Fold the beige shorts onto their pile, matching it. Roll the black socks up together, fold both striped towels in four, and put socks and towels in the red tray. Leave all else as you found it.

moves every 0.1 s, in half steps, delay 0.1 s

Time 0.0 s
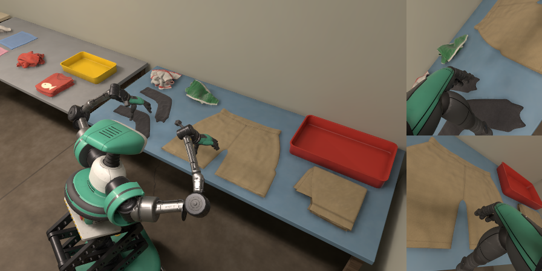C543 R498792533500600500584500555096t515488623i521606624m504606625r487607622l472604602e490778442 L410785601500600501416500445096t515512623i521394624m504394625r488393622l472396602e322787606

hold
R498492498 L498494498
R498478498e497502507 L498480498e495482497
R496462499502500498500e494494511 L495464497502500498500e488460492
R495448497e488482510 L495448497e481438487
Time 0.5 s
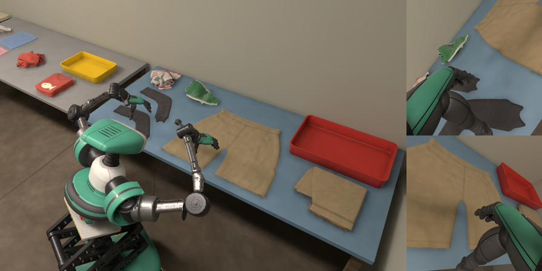C543 R498789533500600500584500555096t515488623i521606624m504606625r487607622l472604602e490778443 L410783601500600501416500445096t515512623i521394624m504394625r488393622l472396602e322785606

R495446495e485474509 L495448495e477424484
R500436498e481462510 L498436498e472408479
R500446500e483460505 L500446500e474414481
R500458500e484464501 L500458500e479428484
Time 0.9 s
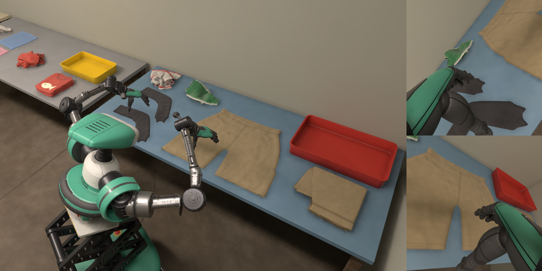C543 R497777532501600501584498555096t515488623i521606624m504606625r487607622l472604602e487772445 L409771600501600501416501445096t515512623i521394624m504394625r488393622l472396602e317770602

R500462502e484466501 L502462500e479432484
R500458502e484464501 L500458500e476426482
R500458500e484464501 L500458500e478426482
R498464498e484468499 L500462500e481432485
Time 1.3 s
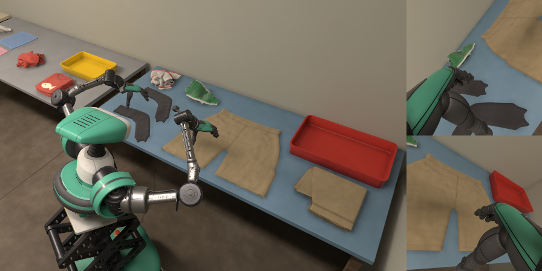C543 R497768533501600501584499555096t515488623i521606624m504606625r487607622l472604602e484765445 L409763600501600501416501445096t515512623i521394624m504394625r488393622l472396602e313754599

R500462500e484466501 L500462502e483426483
R500462502e482466501 L500460502e483424483
R502460502e482466503 L500458500e484420483
R502460500e482468503 L502458500e487420484
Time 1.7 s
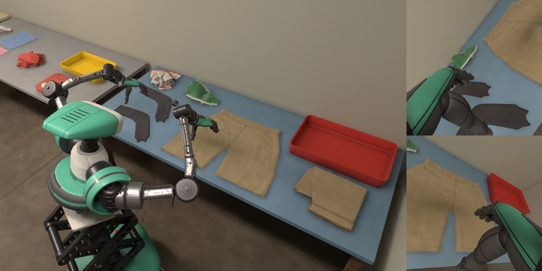C543 R497761533501600501583499555096t515488623i521606624m504606625r487607622l472604602e481758446 L409755600501600501416501445096t515512623i521394624m504394625r488393622l472396602e309739595

R502464500e483470505 L502462502e489422484
R500474502e481478506 L502470502500500500500e492434489
R502488502498500502500e483492507 L502484502e495452493
Re492504510 L502496502498500500500e500478498
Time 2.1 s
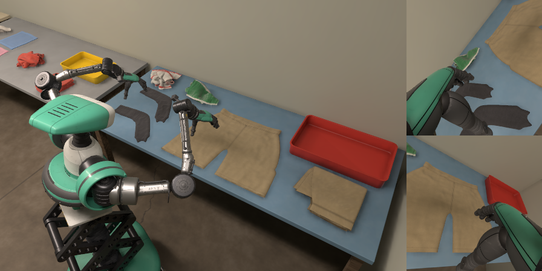C543 R498754533501600501584499555096t515488623i521606624m504606625r487607622l472604602e477752447 L409748601500600501416501445096t515512623i521394624m504394625r488393622l472396602e306723592

Le502498500
R502500502
L500494500502500500500
hold
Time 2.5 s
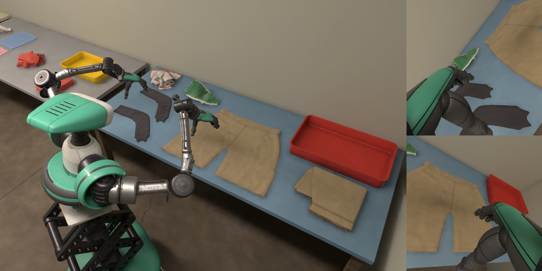C543 R498755533500600500584500555096t515488623i521606624m504606625r487607622l472604602e476753448 L410748601500600500416500445096t515512623i521394624m504394625r488393622l472396602e306721592

hold
B502499497
B507496489
B513492479
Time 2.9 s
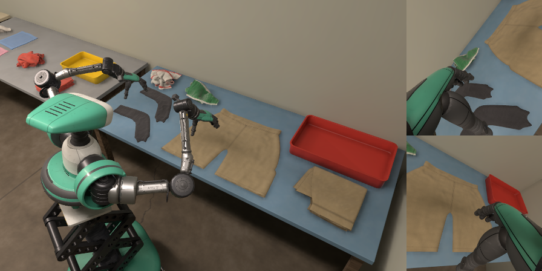C543 R498754533500600500584500555096t515488623i521606624m504606625r487607622l472604602e476752448 L410748601500600501416501446096t515512623i521394624m504394625r488393622l472396602e307721592

B519487469
B524484460
B529480452
B532478445
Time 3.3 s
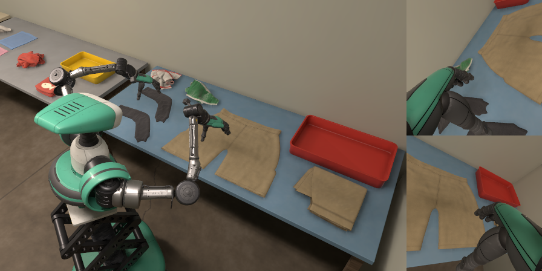C543 R513754520500600500588500547096t515488623i521606624m504606625r487607622l472604602e482752439 L431748595500600501411501454096t515512623i521394624m504394625r488393622l472396602e324721595

B535475439
B538473435
B540472432
B541471430
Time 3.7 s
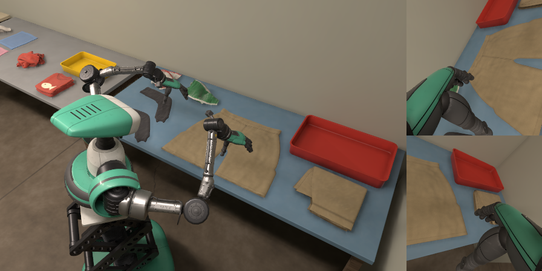C543 R535754492500600500595500531096t515488623i521606624m504606625r487607622l472604602e490752418 L468748581500600501405501469096t515512623i521394624m504394625r488393622l472396602e361721599

B541471430
B540472432
B538473435
B535475440
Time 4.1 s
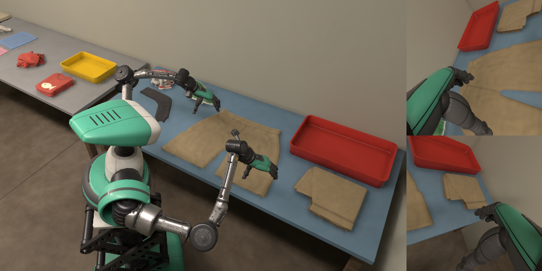C543 R555754456500600500599500512096t515488623i521606624m504606625r487607622l472604602e497752393 L506748556500600501401500488096t515512623i521394624m504394625r488393622l472396602e404721595

B532478446
B528481453
B523484460
B518488470
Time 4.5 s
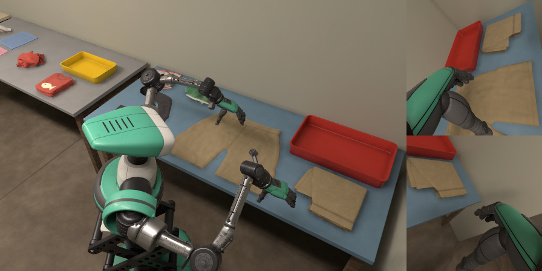C543 R565754427500600500600500497096t515488623i521606624m504606625r487607622l472604602e498752372 L531748533500600501400500503096t515512623i521394624m504394625r488393622l472396602e438721586

B512492479
B506496489
hold
hold
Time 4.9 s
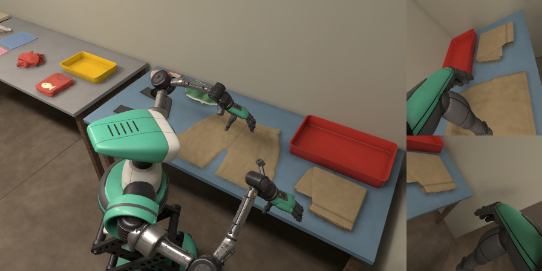C543 R567754416500600501600500492096t515488623i521606624m504606625r487607622l472604602e497752363 L539748524500600501400500508096t515512623i521394624m504394625r488393622l472396602e451720580

hold
hold
hold
B500502501
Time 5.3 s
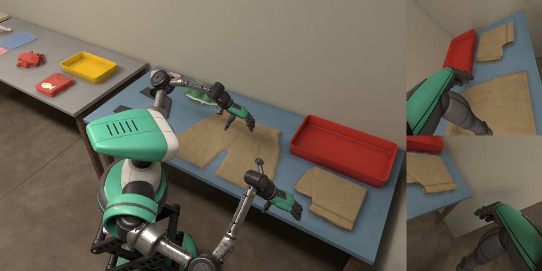C543 R567754417500600500600500492096t515488623i521606624m504606625r487607622l472604602e497752363 L539748525500600501400500508096t515512623i521394624m504394625r488393622l472396602e451721581

B502512507
B505528516
B509543524
B510549528
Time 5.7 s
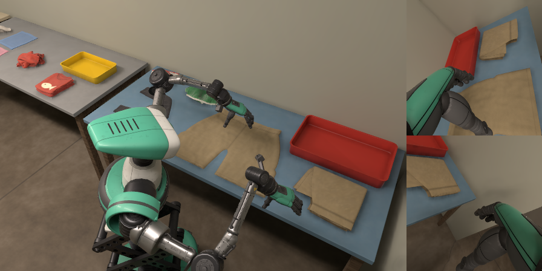C543 R569754425501600501600499495096t515488623i521606624m504606625r487607622l472604602e500752369 L538747532501600502400501505096t515512623i521394624m504394625r488393622l472396602e450721586

B509546526
B506535520
B503517510
hold
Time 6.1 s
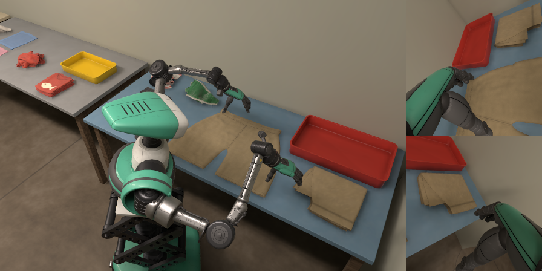C543 R576754456500600499600500502096t515488623i521606624m504606625r487607622l472604602e511752392 L538749560500600500400500499096t515512623i521394624m504394625r488393622l472396602e446721605

hold
hold
hold
hold
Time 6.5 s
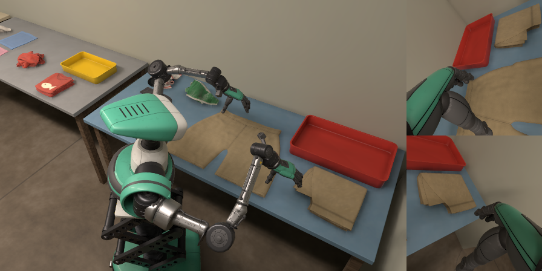C543 R576754452500600501600500501096t515488623i521606624m504606625r487607622l472604602e511752393 L537747557500600501400500499096t515512623i521394624m504394625r488393622l472396602e445721606

hold
hold
hold
hold
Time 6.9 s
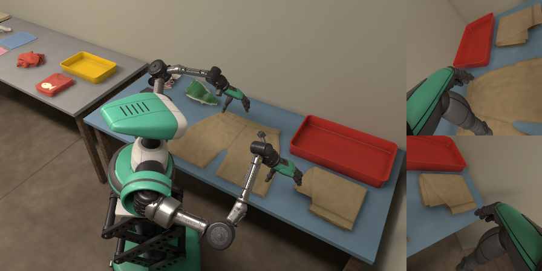C543 R576754454500600500600500502096t515488623i521606624m504606625r487607622l472604602e511752394 L537748558500600501400500499096t515512623i521394624m504394625r488393622l472396602e445721606

hold
L501500504
L506494511498500498500
L517488527495498495500
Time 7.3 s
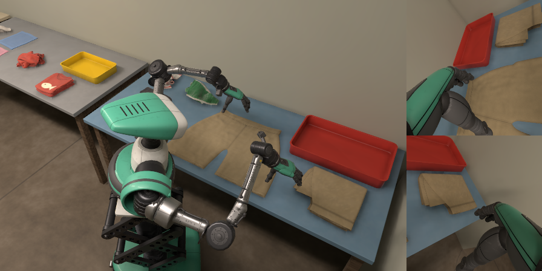C543 R576754454500600500600500502096t515488623i521606624m504606625r487607622l472604602e511752393 L538748559500600501400500499096t515512623i521394624m504394625r488393622l472396602e445721606

L532480551492496491500
L543480577490494488500e504548511
L554484600487492486500e510562512
L560496615487492484500e520576510
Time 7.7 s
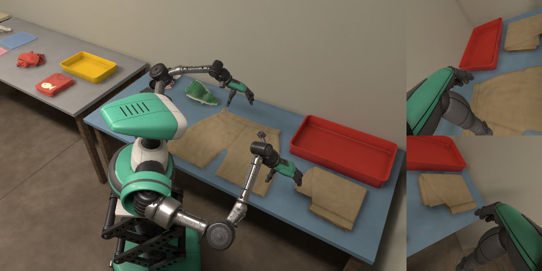C543 R576754454500600500600500502096t515488623i521606624m504606625r487607622l472604602e511752393 L545744570507600494400507496096t515512623i521394624m504394625r488393622l472396602e446727607

L566514622487494486500e532584506
L574538620488496490500e547588499
L580562609491498494500e561588490
L588582587495504497500e578578481
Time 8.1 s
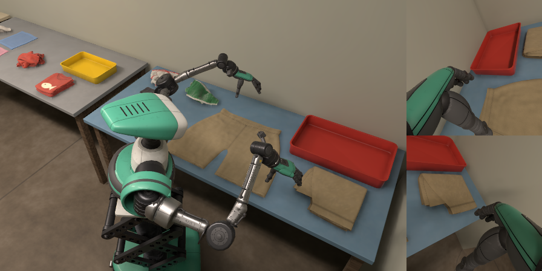C543 R576754454500600500600500502096t515488623i521606624m504606625r487607622l472604602e511752393 L558748594515598485401514491096t515512623i521394624m504394625r488393622l472396602e452743609

L592600558498510502500e588568471
L597604528503514506500e595552462
L596602500510518508500e597538453
L589592477516522509500e594522450
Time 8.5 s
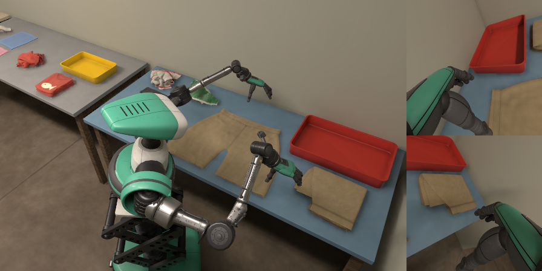C543 R576754454500600500600500502096t515488623i521606624m504606625r487607622l472604602e511752394 L577767604512598482401512498096t515512623i521394624m504394625r488393622l472396602e469757603

L580578462518524509500e588510447
L571560456520524508500e575502447
L559544456520522506500e564494453
L546532463517518505500
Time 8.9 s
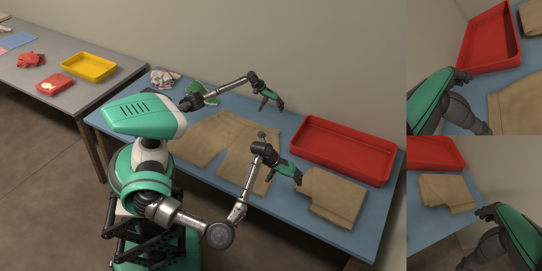C543 R576754454500600500600500502096t515488623i521606624m504606625r487607622l472604602e511752393 L592782597503600492401504516096t515512623i521394624m504394625r488393622l472396602e487760593

L531518472513512504500
L517508483509508502500
L507502493
hold
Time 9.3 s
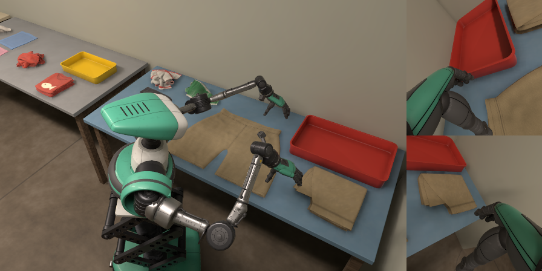C543 R576754454500600500600500502096t515488623i521606624m504606625r487607622l472604602e511752394 L598786592499600500403500524096t515512623i521394624m504394625r488393622l472396602e495758586

hold
R497524517500502500500t500504501i500496501m500496500r500496500l500497502 L500510500t500496501i500504501m500504500r500505500l500503502
R494550534500506500500t500510501i500490501m500490500r500490500l500493504 L502522500t500490501i500510501m500510500r500510500l500507504
R494566544500508500500t500511501i500488501m500488500r500488500l500491504 L502530500500502500500t500489501i500512501m500512500r500512500l500509505
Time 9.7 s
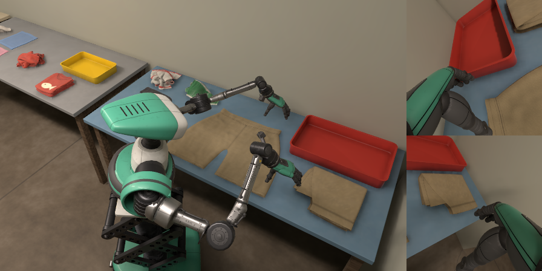C543 R575757456500600500600500501096t515491624i521603625m504604625r488604622l472603603e511753394 L598787592500600500403500524096t515509624i521397625m504396625r488397622l472397603e496758586

R494564544500508500500t500513500i500488500m500488500r500488500l501491504 L502528502t500487500i500512500m500512500r500512500l501510504
R494564544500506500500t500512500i500489500m500488500r500488500l501492503 L502528500t500488500i500511500m500512500r500512500l501510503
R492564544500506500500t500512500i500489500m500488500r500488500l500491502 L502528500t500488500i500511500m500512500r500512500l500509502
R494562544500508500500t500505500i500499500m500499500r500494500 L502528500502502498500t500495500i500501500m500501500r500506500
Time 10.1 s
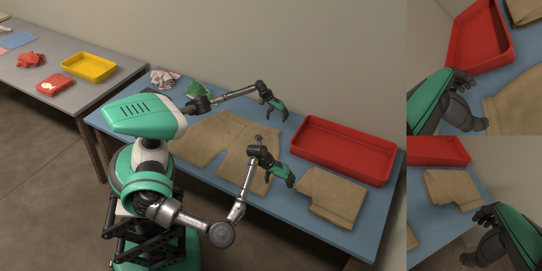C543 R574770464500600500600500496065t515507624i521586626m504587625r488587622l473591608e512759398 L599793592500600500403500525065t515493624i521414626m504413625r488413622l473411609e495760585

R494562544500508500500t501519498i500492499m500496499r500495500l500494500 L502526500t501481498i500508499m500504499r500505500l500505500
R494564544500508500500t500503500i500496500m500495500r500497500e501522524 L502528500t500497500i500504500m500505500r500503500l500504500
R494564542500506500500m500495500l500497500 L502528500m500505500
R494564542500506500500m500497500 L502528502500502500500t499505500m500503500
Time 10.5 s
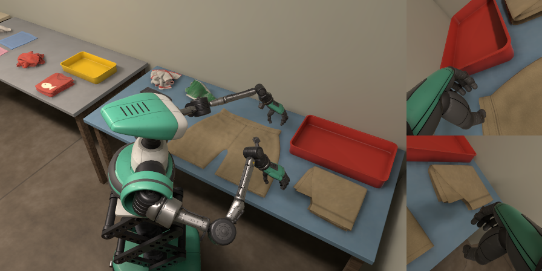C543 R573783473500600500600500490047t515518624i521579625m504581625r488581622l473583609e512765403 L599799592501600500403500526047t516482624i521421625m504419625r488419622l472417609e495763585

R494564542500508500500t500498500m500499500 L502528502t500502500m500501500
R494564544500508500500 L502528500
R494562544500508500500 L502528500
R494564542500506500500 L502528500
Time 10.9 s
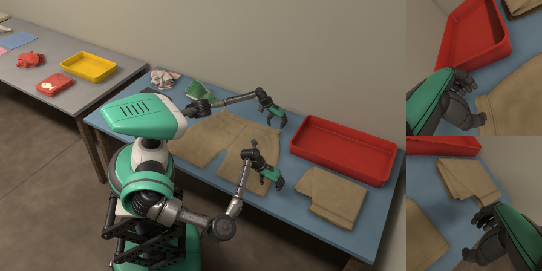C543 R573796482500600500599500485050t515514624i521580626m504580625r488580622l472582609e512770410 L600805592501600500404500527050t515486624i521420626m504421625r488420622l472418609e496764583

R494562542500506498500 L502528500500502500500
R494564544500508498500e497518537 L502528502
R494558542 L504524499
R497538527500504500500 L502516500
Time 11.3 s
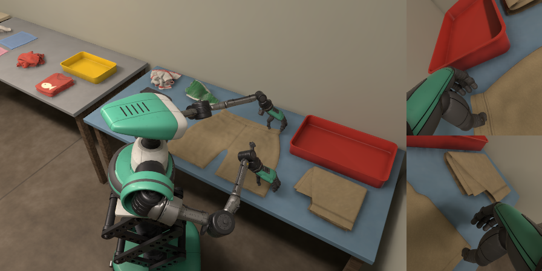C543 R571809491500600500598500480050t515514624i521580626m504580625r488580622l472582609e512774417 L600811593500600500404500527050t515486624i521420626m504421625r488420622l472418609e497766582

hold
hold
hold
hold
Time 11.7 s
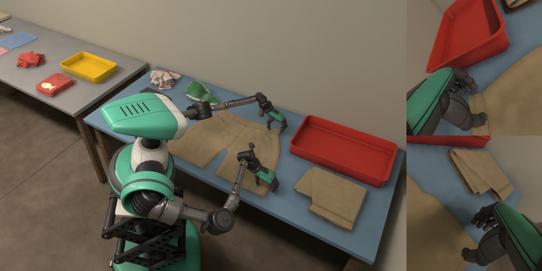C543 R571812493500600500598500479050t515514624i521580626m504579625r488580622l472582609e511776421 L601812592501600500404500527050t515486624i521420626m504421625r488420622l472418609e497766581

R500514500 L504514499
R500530500 L508528499
R500536498 L509534496
R500528498 L507528497
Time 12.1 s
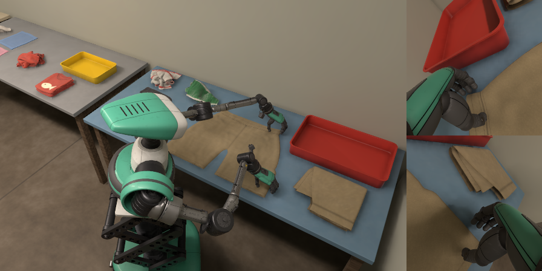C543 R571816493500600500598500479050t515514624i521580626m504579625r488580622l472582609e511777421 L602816592500600500404500527050t515486624i521420626m504421625r488420622l472418609e498766579

R500522498 L504522499
R498518500 L500516500
R498512500 L498516500t500499500
R500514500 L500518500
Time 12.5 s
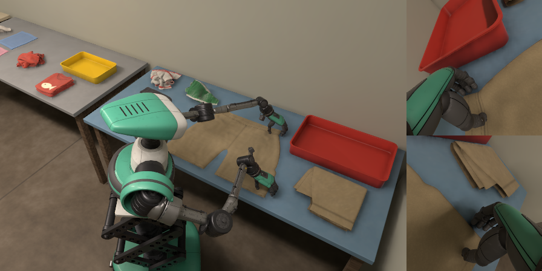C543 R571820493500600500598500479050t515515624i521580626m504579625r488580622l472582609e510778421 L602819592501600500404501527051t515486624i521420626m504421625r488420622l472418609e500766577

R502514500500500500500
L500518502
hold
Rt500499501 Lt501499501
L500518502
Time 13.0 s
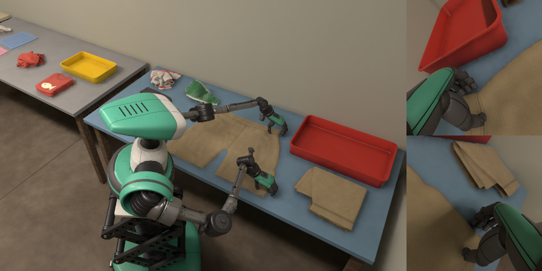C543 R571820493500600501598500479050t515515624i521579626m504579625r488580622l472582609e509779421 L602819592500600500404500527050t514486624i521420626m504421625r488420622l472418609e501766576

R500512500t500504500i500495499m500495500r500495500l500494500 L500516502t501495500i500505499m500505500r500505500l500506500
R498510500i500495500 L496510503i500505500
R496508503t500504500i500495500m500495500r500495500l500494500 L494508503i500505500m500505500r500505500l500505500
R496506501t500504500i500496500m500495500r500495500l500495500 Lt501496500i500504500m500505500r500505500l500505500
R494506501i500495500m500495500r500495500l500494500 L496506503t500496500i500505500m500505500r500505500l500505500
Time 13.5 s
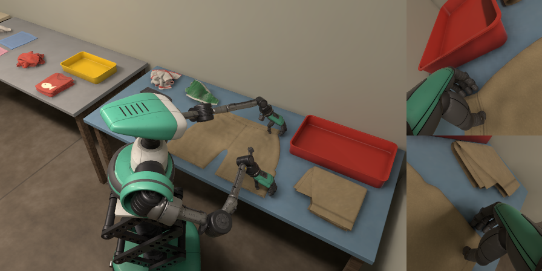C543 R571820493499600500598501479041t514518624i521574625m504574625r488575622l472575609e509779421 L602819592500600500404500527042t515483624i521426625m504426625r488425622l472424609e500767577

R494508499t501504500i500495500m500495500r500495500l500495500 L494508503i500505500m500505500r500505500l500505500
R494508501t501504500i500495500m500495500r500495500l500495500 L494508503t500496500i500505500m500505500r500505500l500505500
Ri500495500m500495500r500495500l500495500 L494508503t500496500i500505500m500505500r500505500l500505500
R496508501t500503500i500495500m500495500r500495500l500495500 L494508501t500496500i500505500m500505500r500505500l500505500
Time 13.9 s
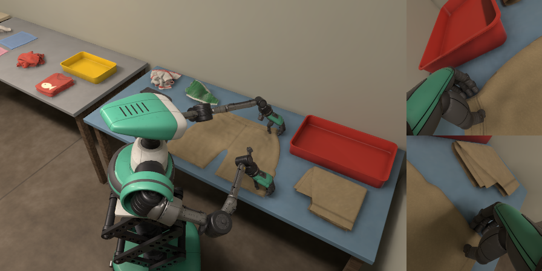C543 R569820493500600500598500479031t515522624i521568625m504567625r488568622l472568609e509779420 L601819592501600500404500527033t515480624i521432625m504432625r488431622l472431609e498768579

R494508501t500503501i500495500m500495500r500495500l500495500 L492508501t500496500i500505500m500505500r500505500l500505500
R494508501t501504501i500494500m500495500r500495500l500495500 L493508503t500496500i500505500m500505500r500505500l500505500
R494508501t501504500i500494500m500495500r500495500l500495500 L494508503t501496501i500505500m500505500r500506500l500505500
R494508499t501505500i500494500m500495500r500495500l500495500 L494508503t500496501i500506500m500505500r500506500l500505500
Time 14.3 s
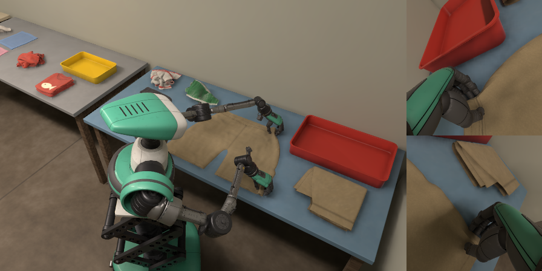C543 R568820494500600500598500479021t514526624i521562626m504561625r488562622l472562609e509779420 L600819593501600500404501527022t515475624i521438626m504438626r488438622l472437609e496769580

R494508501t501505500i500494500m500495500r500495500l500495500 L494508501t500496501i500506500m500506500r500506500l500505500
R494508501t500504500i500493499m500495500r500494500l501495500 L494510501t500494500i500506500m500506500r500506500l501505500
R494508501t500505500i500493499m500495500r500494500l501495500 L493510503t500493500i500507500m500506500r500506500l501505500
R494508501t501505500i500494499m500495499r500494500l500495500 L493510503t501493499i500507499m500506499r500506499l500505500
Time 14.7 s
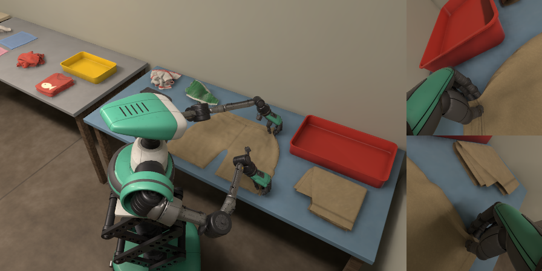C543 R567820494500600500598500479009t514531624i521555626m504555626r488555622l472555609e509780420 L599819593501600500404501527011t514471625i521445626m504445626r488445622l472444609e495769581

R496508501t500505500i500495499m500494499r500494500l500495500 L494510503t500493499i500508498m500506499r500506499l500505500
R494508501t500505500i500494499m500494500r500495500l500496500 L494510503t500493499m500506499r500505500l500505500
R494508501t500502500m500495500 L494510503t500497499i500503499m500501500
Rt501509498i499494498m500498499 L494510503t502480493i498512495m500505497
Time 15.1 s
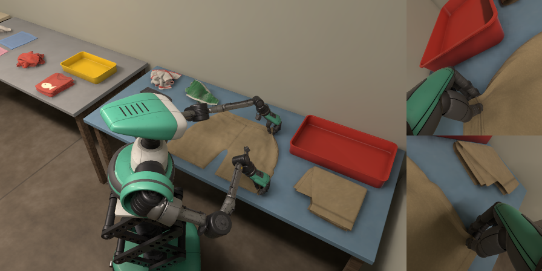C543 R566819494500600500598500479002t515534625i522552626m504550626r488548622l472550609e509780420 L598819593501600500404501527003t515467625i522449626m504450626r487452622l472450609e494770582

Rt503527490i498485494m501493496 Lt504465484i497521491m501510495
Rt505541479i497477489m501489493 Lt507456475i497526486m501513492
Rt506544474i497474486m501487492 Lm501513493
Rt506544474m500486492 Lt507456475
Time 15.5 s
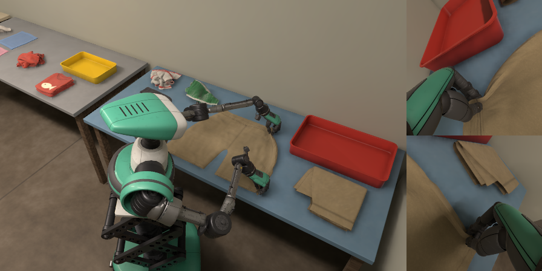C543 R566819494500600500598500479000t516536625i522551626m505550626r488547622l472549609e509780420 L597819593501600500404501527000t515465624i521451625m505449626r487453622l472451609e493770583

Ri497474486
Lm500514492
Li496526486
hold
hold
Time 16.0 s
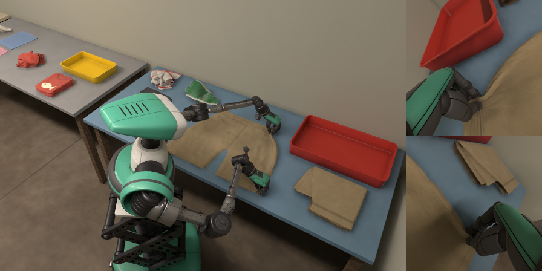C543 R566819494500600500598500479000t516537624i521552626m505550626r488547622l472549609e509780420 L597819593501600500404501527000t515464624i522450626m504449626r487453622l472451609e493770583

R498492502 L496498503m502514493
R497474505e508486500 L496486503
R495458507 L494476503
R493454505 L494468503t506457475m504513493
R489454508 L493468503e492486514
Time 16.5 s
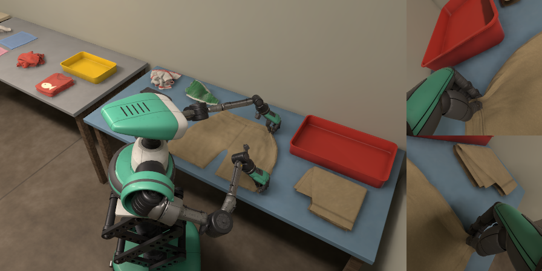C543 R565815495500600500598500479000t516537624i521551626m505550626r488547622l472549609e510778420 L597817594501600500404500527000t515463624i522449626m502451625r488453622l472451609e492770584

R489456508 L494470503i496527485
R489458508500498500500 L494474503t506457475
R489460508500496500500 L494476503
R487460509500494502500 L493478505500498500500
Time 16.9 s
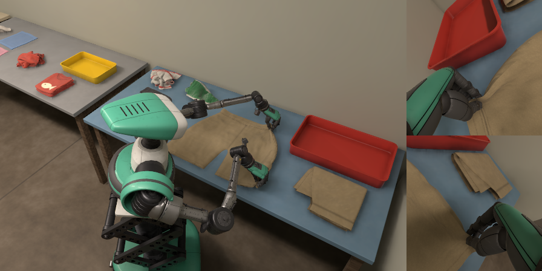C543 R563806496500600500598500479000t516537624i521551626m505550626r488547622l472549609e511776422 L595811594501600500404501527000t515463624i522449626m502451625r488453622l472451609e491768586

R484458511500492502500e509480502 L493478503
R484460511500492500500e512470500 L491478506
R482462512500494500500e516462497 L491478506500498500500
R480462512500494500500e516458497 L491480506
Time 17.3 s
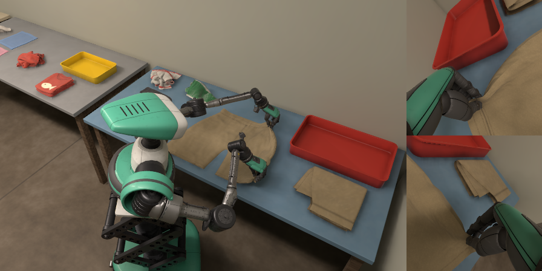C543 R560799498500600500599500484000t516537624i521551626m505550626r488547622l472549609e513772422 L594806595501600501404501527000t515463624i522449626m502451626r488453622l472451609e489767588

R478462512500494500500e516456497 L491482506
R478462514500492500500e514454499 L489480508500498500500
R476464515500492502500e514454501 L487482509
R475462517500494500500e513454504 L487484507
